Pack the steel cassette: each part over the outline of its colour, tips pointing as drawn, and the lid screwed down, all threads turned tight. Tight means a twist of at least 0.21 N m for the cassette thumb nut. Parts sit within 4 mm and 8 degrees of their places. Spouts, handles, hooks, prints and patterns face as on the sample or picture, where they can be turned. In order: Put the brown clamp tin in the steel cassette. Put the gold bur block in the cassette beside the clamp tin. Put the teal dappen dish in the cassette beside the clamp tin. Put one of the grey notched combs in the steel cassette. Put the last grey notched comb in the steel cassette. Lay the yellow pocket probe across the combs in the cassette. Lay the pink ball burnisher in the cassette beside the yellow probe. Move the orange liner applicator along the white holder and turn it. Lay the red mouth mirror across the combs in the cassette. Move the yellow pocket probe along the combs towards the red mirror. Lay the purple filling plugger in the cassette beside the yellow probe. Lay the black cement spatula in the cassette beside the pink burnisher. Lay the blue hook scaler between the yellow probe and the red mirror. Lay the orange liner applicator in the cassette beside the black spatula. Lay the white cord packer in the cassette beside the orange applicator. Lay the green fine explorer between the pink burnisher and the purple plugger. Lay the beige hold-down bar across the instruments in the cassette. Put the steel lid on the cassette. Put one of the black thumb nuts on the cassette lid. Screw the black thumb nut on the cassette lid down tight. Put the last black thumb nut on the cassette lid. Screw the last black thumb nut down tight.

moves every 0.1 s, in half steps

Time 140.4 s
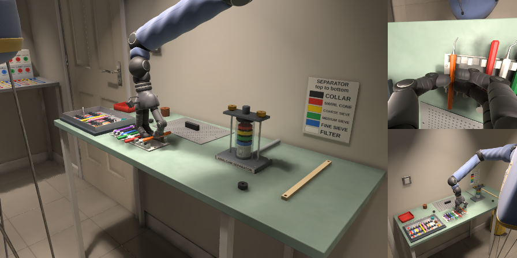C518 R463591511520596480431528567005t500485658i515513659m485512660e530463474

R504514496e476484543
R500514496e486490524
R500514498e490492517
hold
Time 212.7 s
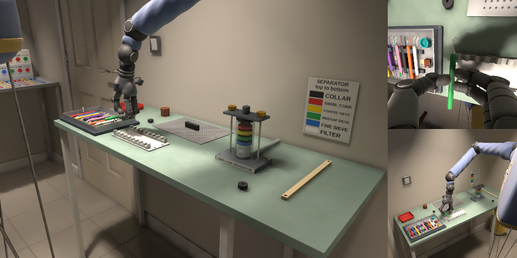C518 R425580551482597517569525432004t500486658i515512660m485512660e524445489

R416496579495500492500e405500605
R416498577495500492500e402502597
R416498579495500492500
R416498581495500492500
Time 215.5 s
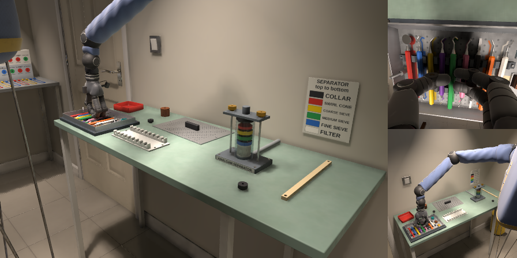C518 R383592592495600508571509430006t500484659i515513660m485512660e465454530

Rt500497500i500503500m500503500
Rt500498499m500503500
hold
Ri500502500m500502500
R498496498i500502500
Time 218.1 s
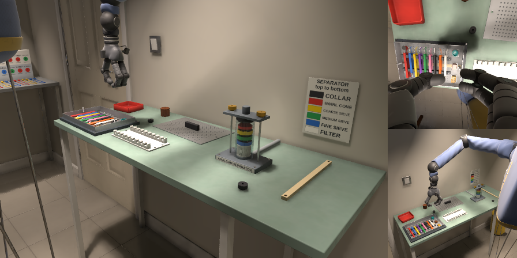C518 R416549570496600508571509430028t500474658i515524660m485524660e505424510

R590444436
R594462434496500498500
R597478431e577484413
R599492431
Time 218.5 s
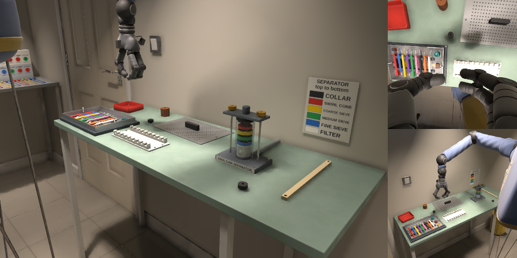C518 R437541556496600507571507430028t500474659i515524660m485524660e523419492

R599496431
R599498429496500498500
R597498429
R597498429e561502389
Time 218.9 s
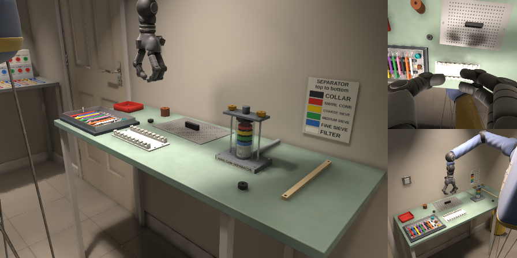C518 R459541541496600505571506430028t500474658i515524660m485524660e538420469

R599496429e554500386
R597496431498500498500
R597498429
R597498431
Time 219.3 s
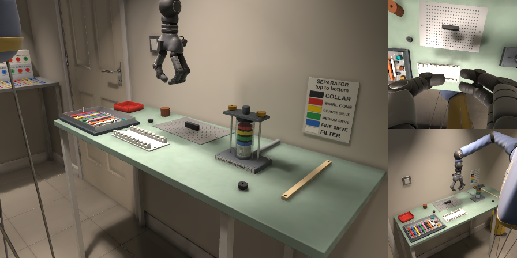C518 R481541526497600505571506430028t500474658i515524660m485524660e549421444

R599496431
R599496431498500496500
R597496431
R597498431
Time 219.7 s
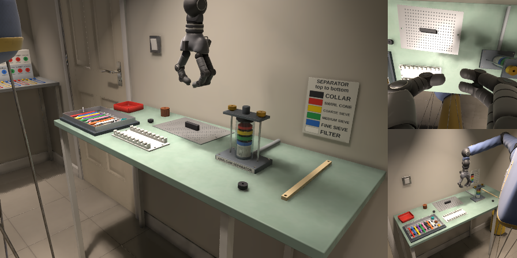C518 R503541511497600504572504430028t500474658i515524660m485524660e554425417

R599498429
R599496431
R599496431498500498500
R597498431e492522406
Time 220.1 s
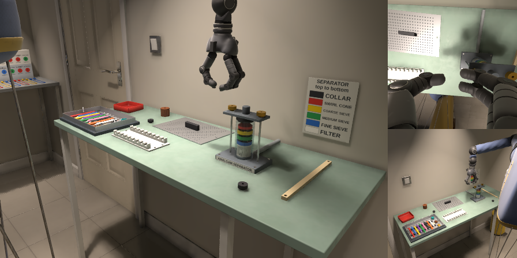C518 R525541496497600503572504430028t500474658i515524660m485524660e555429393

R597498431498502496500e488524411
R597496431e487526417
R599496431e486522423
R599498431e484520429
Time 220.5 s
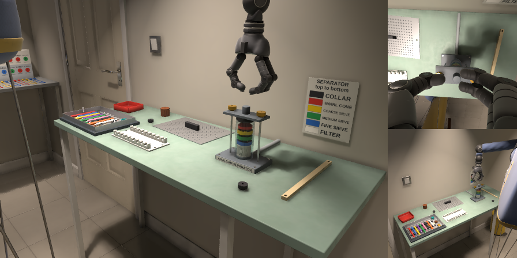C518 R544541483498600502571503430028t500474659i515524660m485524660e552434374

R599496429498500496500e486514441
R599496431e487510449
R599498431e487512457
R599498431498500496500e488512463
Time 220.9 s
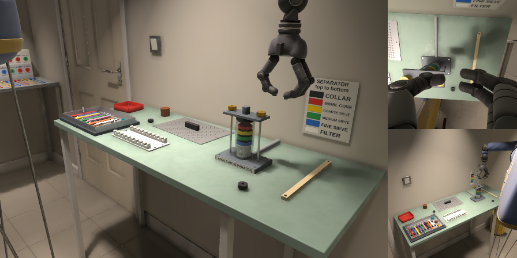C518 R568541467498600501571502430028t500474658i515524660m485524660e549438361

R597504433e488508467
R588528440e494502483
R573560448e500500498
R543590469e506496515
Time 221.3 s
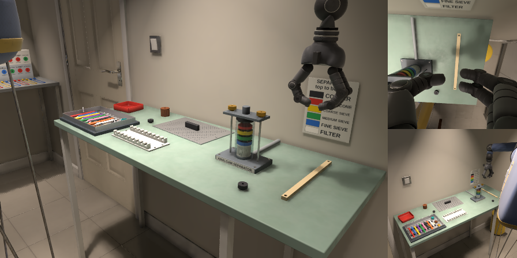C518 R588548453499600501571501430028t500474658i515524660m485524660e547439356

R517608488e512498533
R502606498e512496537
R496594500e515494545
R496570500e512486539
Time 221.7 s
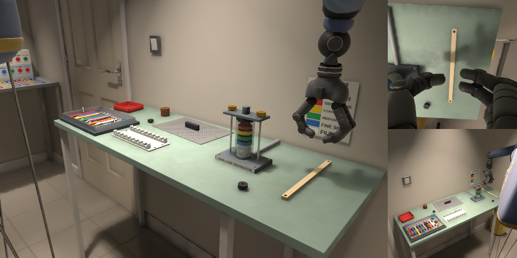C518 R590571452499600500571500430028t500474659i515524660m485524660e549438362

R496542498e512482535
R496518498
hold
hold
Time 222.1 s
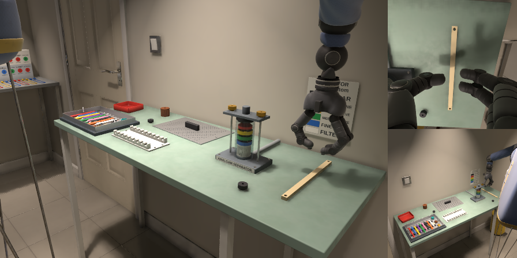C518 R590577452500600500571500430028t500474659i515524660m485524660e550436365

hold
hold
hold
R496496500
R496496502
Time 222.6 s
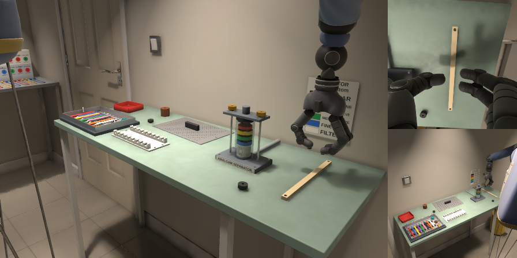C518 R590577452500600500571500430028t500474659i515524660m485524660e550436365

hold
hold
hold
R493506491
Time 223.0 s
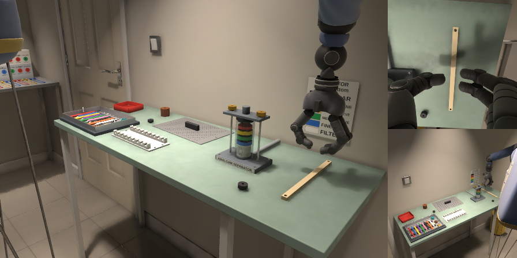C518 R590577453500600501571500430028t500474659i515524660m485524660e550436366

R486520483e506488515
R479532476e506484517
R473538473e503494510
R471540471500502500500e500504504
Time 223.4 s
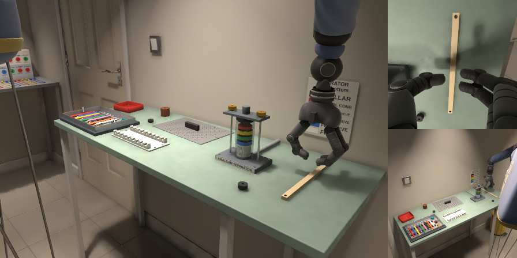C518 R586586448500600500571500430028t500474659i515524660m485524660e551434366

R475540471e503500512
R482536478e507492523
R489534487e510490537
R495528494e508494535
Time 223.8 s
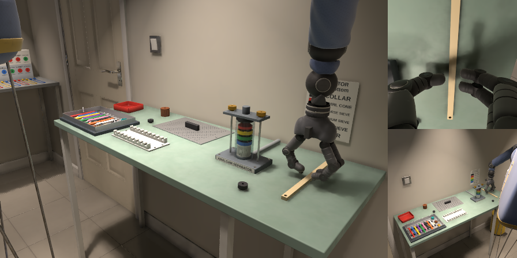C518 R583594444500600500571500429028t500474659i515524660m485524660e551433369

R498522498e508500533
R498516498e507498531
R496512498e507498531
R496506496
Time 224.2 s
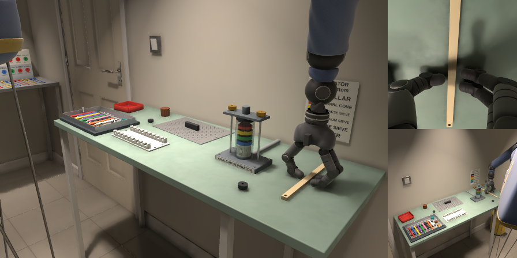C518 R583598444500600500571500429027t500474658i515524659m485524660e552432374

hold
Rt500506501i500496501m500496501
hold
Rt500505500i500496500m500495500
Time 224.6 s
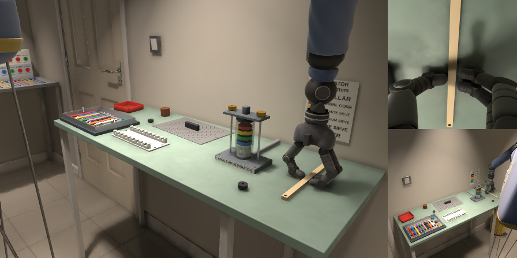C518 R583598444500600500571500429019t500479659i515521660m485521660e552432374

Rt500503500i500495500m500495500
Ri500495500m500495500
Rt500502500m500495500
Rt500498500i500496500m500501500
Rt500500499i500499499m500499499
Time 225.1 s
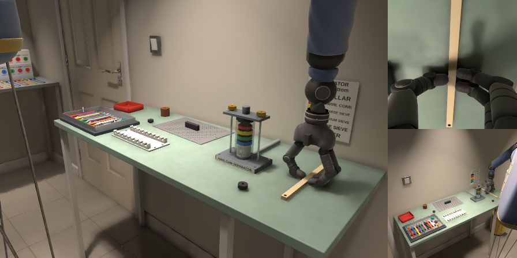C518 R583598444500600500571500429014t500480658i515516660m485517660e552432374

Rt500504497i500497498m500497498
Rt500508496i500495497m500494497
Rm500494498
Rt500507497i500494498m500494498
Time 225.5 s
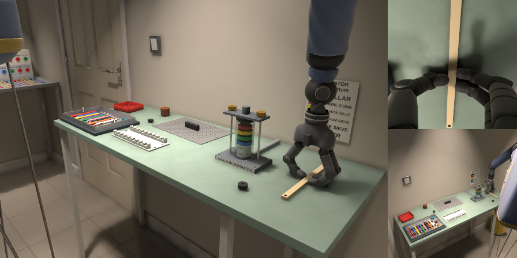C518 R583598444500600500571500429011t500482657i515516659m485516659e552432374

Rt500507497
Rm500493498
Rt500508497i500494498
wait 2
R498486498
R498474498
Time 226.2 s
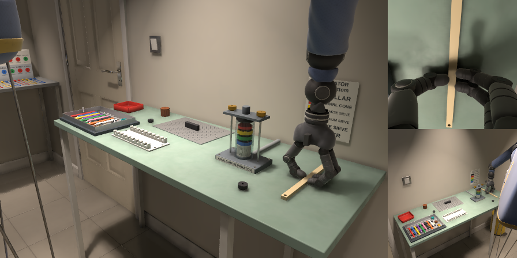C518 R583598444500600500571500429011t500482658i515516660m485516660e552432373

R498462498e499488490
R498450498
R498430498
R496414500
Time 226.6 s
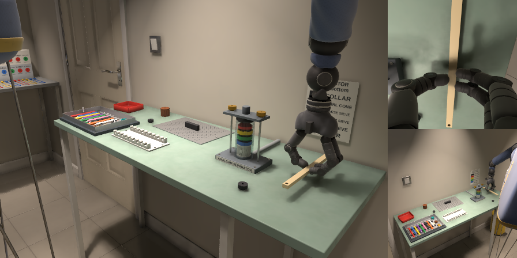C518 R583587444500600500571500429011t500482658i515516660m485516660e551429366

R498404500
R498402500e488494459
R498400500e486496463
R498400500e489492469
